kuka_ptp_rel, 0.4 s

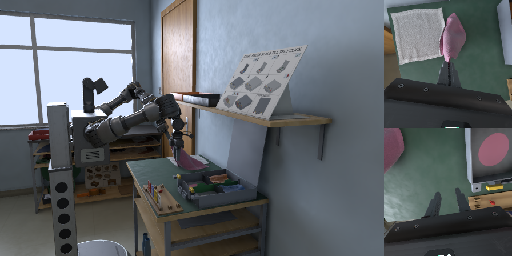R joints 118 29 -114 107 -69 21 -11, 511 -202 923, 0 7 -100, -2 -100 -7, 35. L joints 124 12 -112 108 -60 1 -18, 560 51 977, 42 -15 -89, -41 -91 -4, 3. Torso joints 616. Base. Camera -53 -1699 1381, 40 90 -17, 91 -40 1

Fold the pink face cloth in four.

R: PTP_REL {A1 -0.01, A2 -0.10, A3 0.00, A4 -0.09, A5 -0.02, A6 0.03, A7 0.01}
R: GRIP(35.5)
L: PTP_REL {A1 5.95, A2 -4.22, A3 1.56, A4 -0.74, A5 -1.80, A6 9.72, A7 -6.46}
L: GRIP(5.8)
